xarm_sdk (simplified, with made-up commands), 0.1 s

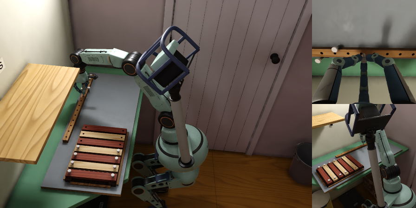R 509 -206 87, 0 0 -100, 58 82 0, 11, tips 0 -14 145, 12 7 146, -11 6 146. Base. Camera 182 1256 1262, -7 -76 -65, -100 3 6
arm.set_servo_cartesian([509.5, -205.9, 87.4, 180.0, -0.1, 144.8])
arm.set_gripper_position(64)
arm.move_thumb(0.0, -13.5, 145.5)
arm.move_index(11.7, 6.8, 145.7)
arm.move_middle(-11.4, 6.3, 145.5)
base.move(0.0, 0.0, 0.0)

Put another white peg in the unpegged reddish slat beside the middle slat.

arm.set_servo_cartesian([487.4, -170.9, 94.4, 180.0, -0.1, 144.7])
arm.set_gripper_position(0)
arm.move_thumb(0.0, -0.9, 138.7)
arm.move_index(-4.5, -2.7, 135.5)
arm.move_middle(4.6, -3.0, 135.5)
base.move(-0.2, 0.1, 0.0)
